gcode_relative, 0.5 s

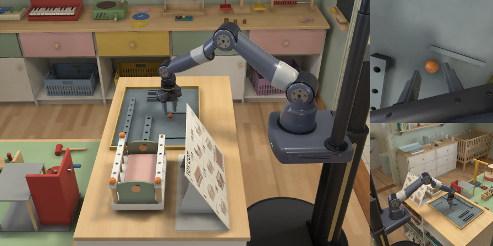R 603 -237 47, 0 0 -100, -84 -54 0, 42. Base. Camera 532 1481 1196, 0 -81 -58, -100 1 -2

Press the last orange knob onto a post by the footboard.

G91 G1 X-0.5 Y-0.5 Z-23.3
